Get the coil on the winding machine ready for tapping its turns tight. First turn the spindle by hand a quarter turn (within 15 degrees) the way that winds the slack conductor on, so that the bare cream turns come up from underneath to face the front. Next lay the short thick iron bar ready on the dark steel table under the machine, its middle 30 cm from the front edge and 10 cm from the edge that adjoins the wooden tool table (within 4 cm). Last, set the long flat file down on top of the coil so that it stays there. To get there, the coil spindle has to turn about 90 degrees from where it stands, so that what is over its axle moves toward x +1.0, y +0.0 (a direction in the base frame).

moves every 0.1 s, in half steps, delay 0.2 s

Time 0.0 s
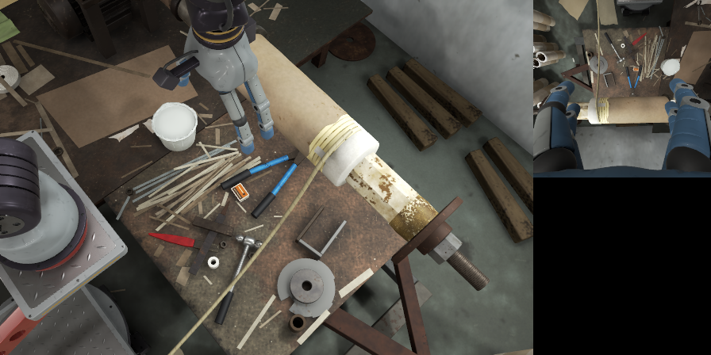C564 R495639346501600500434500575126t518426647i518574647m482574647r482426647e404560322

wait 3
R500502500e504488499
Re505480497
Re507476496
Re507476496
Re509470496
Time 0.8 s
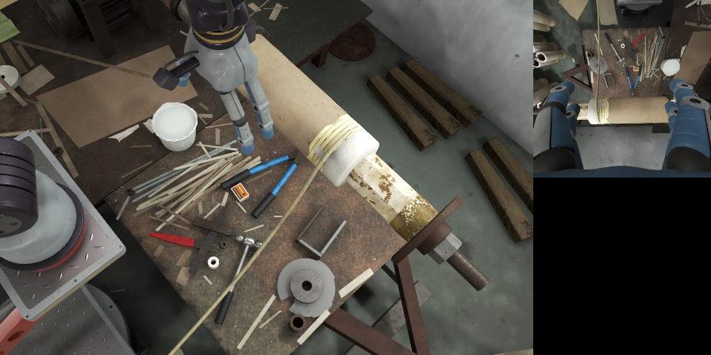C564 R494639346500600500434500575126t518426647i518574647m482574647r482426647e404558322

Re511466495
Re513464495
Re515462495
R500502502e517460494
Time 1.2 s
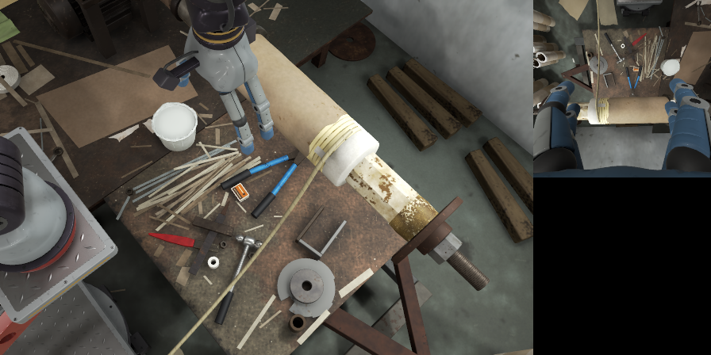C564 R495640346500600500434500575126t518426647i518574647m482574647r482426647e406552321

Re517460494
Re517462494
Re517464494
Re517464494
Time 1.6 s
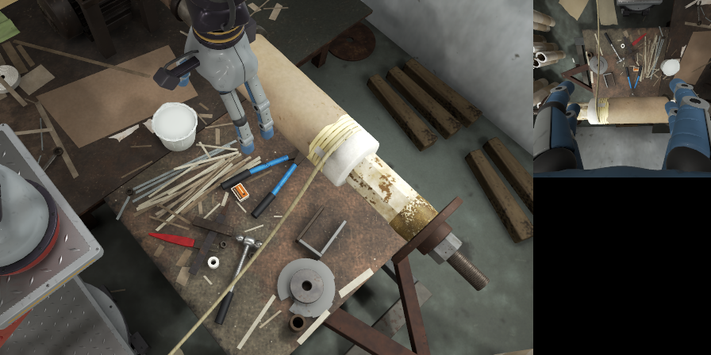C564 R495640346500600500434500575126t518426647i518574647m482574647r482426647e410544320

R500498500e517464494
Re517466494
Re517468494
Re517470494
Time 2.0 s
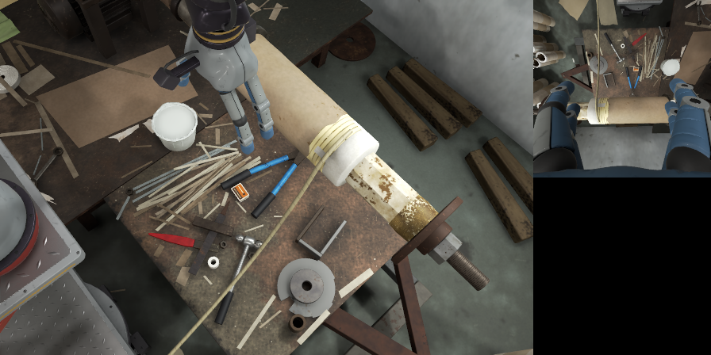C564 R495640346500600500434500575126t518426647i518574647m482574647r482426647e413536319

Re515474495
Re511480495
R500498500e507484496
Re505488497
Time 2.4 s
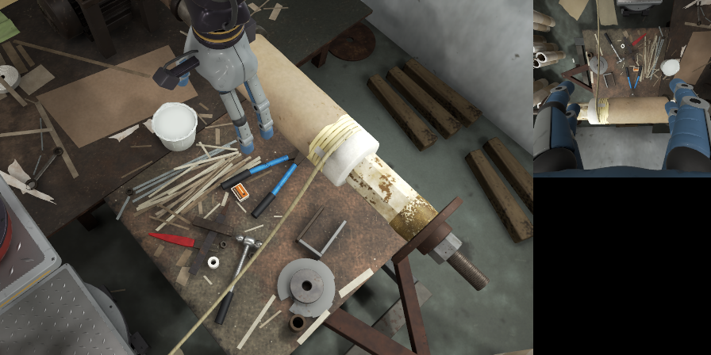C564 R495640346500600500434500575126t518426647i518574647m482574647r482426647e417530318

R498498498
Re502494498
hold
hold
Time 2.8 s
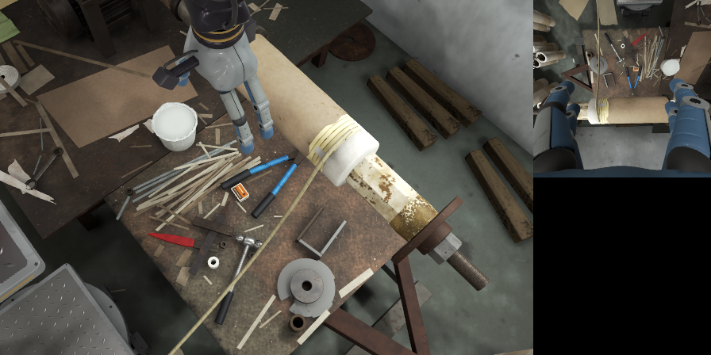C564 R495639346500600500434500575126t518426647i518574647m482574647r482426647e419527317

hold
hold
hold
hold
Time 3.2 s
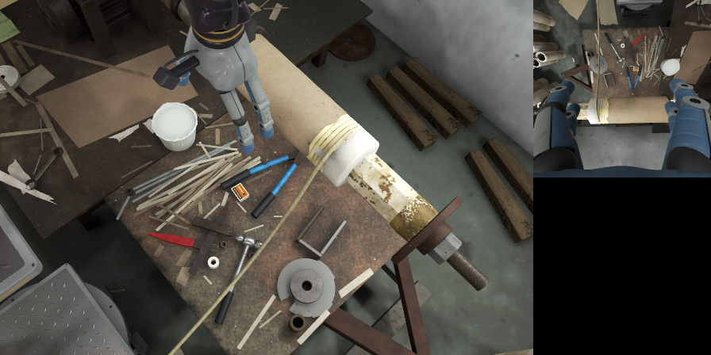C564 R495640346500600500434500575126t518426647i518574647m482574647r482426647e419527317

Rt500497499i500503499m500503499r500497499
Rt500489494i500511494m500511494r500489494
Rt500480487i500521488m500521488r500479488
Rt500477483i500524484m500524484r500476484
Rt500484486i500519487m500519487r500481487
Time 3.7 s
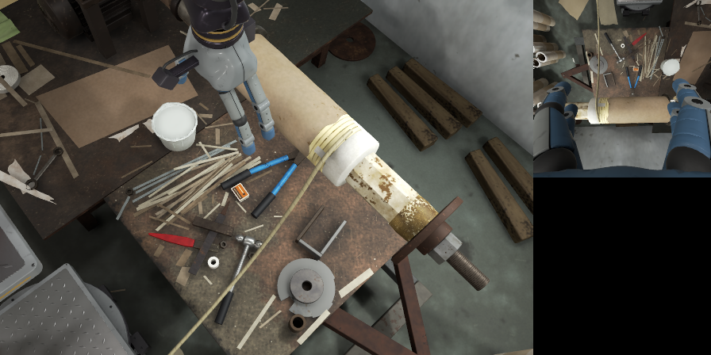C564 R495639346501600500434500575126t518419643i518580644m482580644r482420644e419527317

Rt500492492
hold
hold
R498516511501504496500
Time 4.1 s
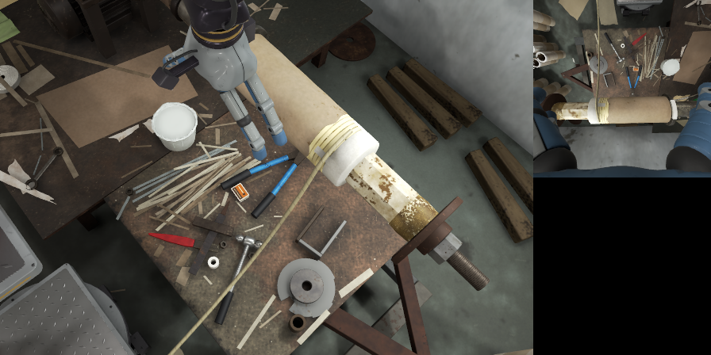C564 R495639346501600500434500575126t518400627i518602629m482602629r482398629e419527317

R497536521504510491500
R496562536507516486500
R494578546510524481500
R491586553516530478500
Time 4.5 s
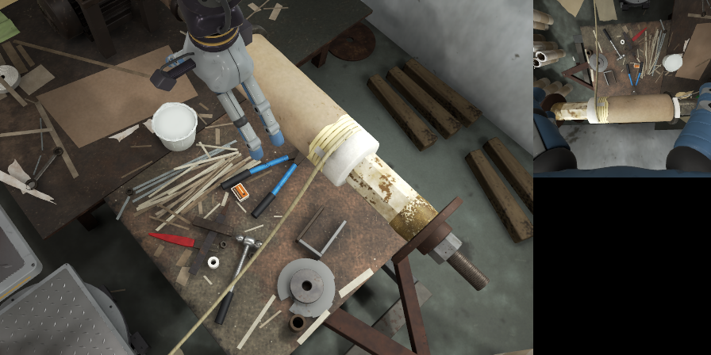C564 R494645349505600502438501578126t518399627i518602629m482602629r482398629e419527318

R491584551521532477500
R494578546525532476500
R494570544526532478500
R493562541529532481500
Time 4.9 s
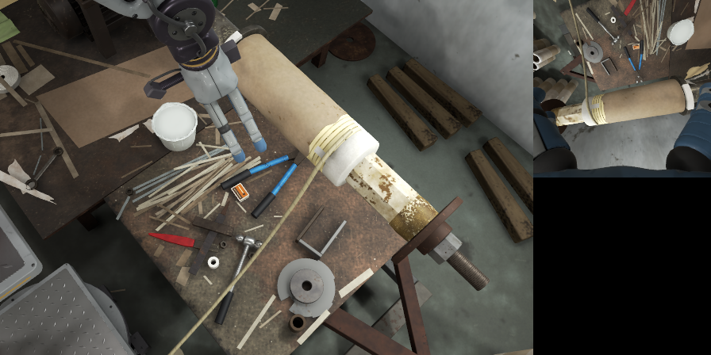C564 R493662360521597511456499590126t518399627i518602629m482602629r482398629e423530324

R494556538531532483500
R495550534531532485500
R493546534534530486500
R494542530536528488500
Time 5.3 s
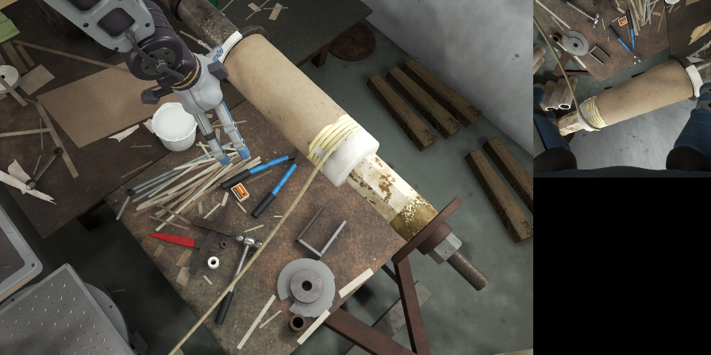C564 R493675369538589523478485596126t518399627i518602629m482602629r482398629e430535331

R496538528536526488500
R495534526537526490500
R497532523539526491500
R497528523539524493500
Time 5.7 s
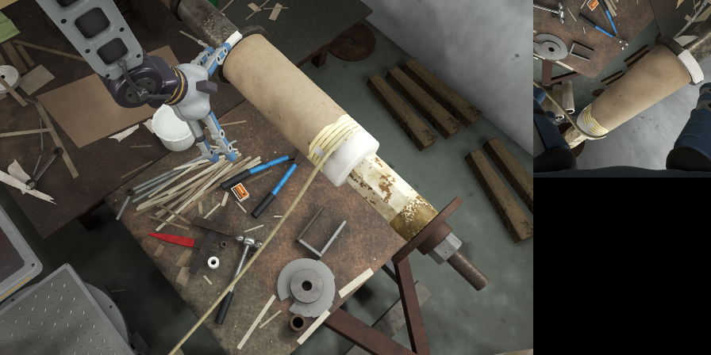C564 R492684375552578535495462592126t518399627i518602629m482602629r482398629e438542339

R497526521539522493500t500502502i500498501m500498501r500502501
R499522521542520495500t500506504i500494503m500494503r500506503
R498522519542518495500t500509507i500490505m500490505r500510505
R498518517542518495500t500510509i500489507m500489507r500511507
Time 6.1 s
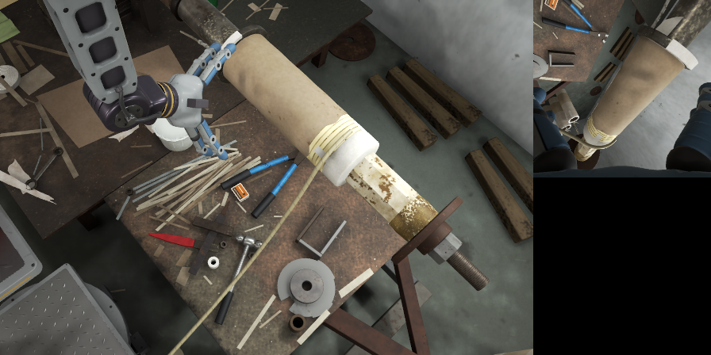C564 R492689380562563546508437577126t518400628i518601630m482601630r482399630e446553348

R498516517544516496500t500500501i500498502m500498502r500502502
R498514517544514496500t500507504i500487507m500487507r500513507
R499514515544512496500t500502501i500498501m500498501r500502501
R499512513544510496500t500504504i500498501m500498501r500502501
